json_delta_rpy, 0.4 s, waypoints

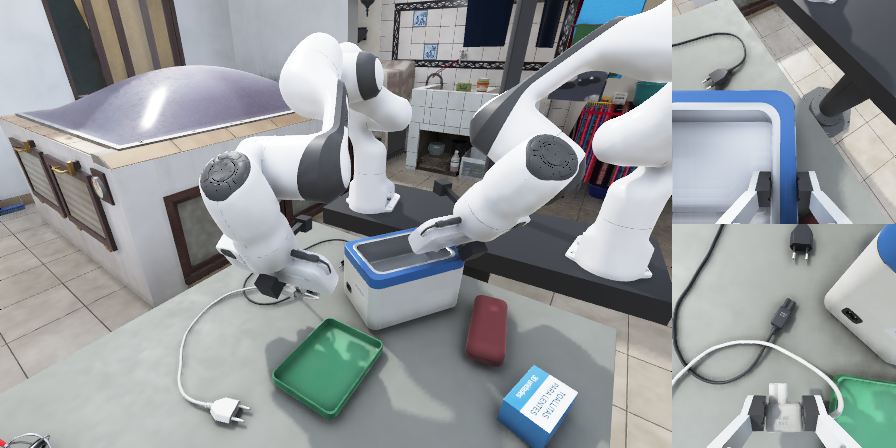R 709 -176 80, -43 -6 -90, -13 99 0, 29. L 484 37 119, -35 -49 -80, -81 58 0, 20. Camera 1096 179 475, -74 -49 -46, -55 84 -1

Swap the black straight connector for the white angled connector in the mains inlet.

{"right": {"position": {"x": -19.6, "y": 15.7, "z": -11.6}, "rotation": {"roll": -0.7, "pitch": 6.0, "yaw": -25.3}, "grip": 0.01}, "left": {"position": {"x": -0.2, "y": -0.1, "z": 0.0}, "rotation": {"roll": 0.0, "pitch": -0.1, "yaw": -0.2}, "grip": 0.00}}
